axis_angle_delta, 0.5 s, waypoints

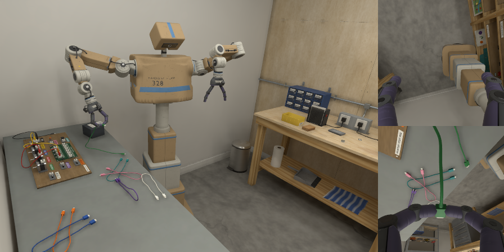R 254 -438 235, 31 33 -89, -66 75 5, 10, tips 0 -14 129, 0 13 130. L 314 262 377, 0 0 -100, 0 -100 0, 126, tips 0 75 146, 0 -74 147. Base. Camera 1660 -509 814, -85 37 -38, 38 92 6

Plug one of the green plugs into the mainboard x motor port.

right position: -1.2 1.3 12.9; rotation: 0.06 -0.12 0.99 15.8; gripper: 0.0; thumb: 0.0 1.4 -1.0; index: 0.0 -2.4 -1.7
left position: 0.0 0.0 0.0
base: 0.0 0.0 0.0
